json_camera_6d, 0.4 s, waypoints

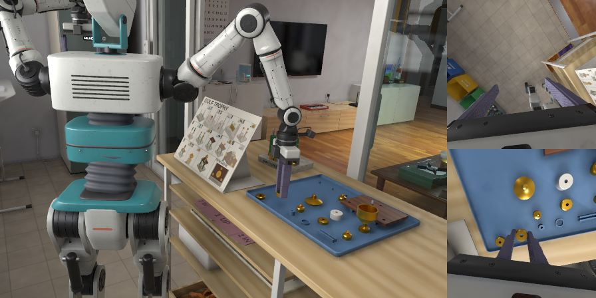R 191 141 1224, -4 95 31, 18 31 -93, 31. L -604 -366 1597, -5 95 32, 100 3 5, 128. Base. Camera 567, 5 -95 -32
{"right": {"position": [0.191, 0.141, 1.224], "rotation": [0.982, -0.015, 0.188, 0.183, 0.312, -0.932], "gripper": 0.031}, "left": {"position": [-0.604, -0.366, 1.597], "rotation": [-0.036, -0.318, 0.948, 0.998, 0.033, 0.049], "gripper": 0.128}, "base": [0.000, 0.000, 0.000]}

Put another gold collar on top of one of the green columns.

{"right": {"position": [0.216, 0.051, 1.343], "rotation": [0.971, -0.033, 0.237, 0.235, 0.314, -0.920], "gripper": 0.023}, "left": {"position": [-0.604, -0.367, 1.598], "rotation": [-0.036, -0.317, 0.948, 0.998, 0.033, 0.049], "gripper": 0.128}, "base": [0.000, 0.000, 0.001]}
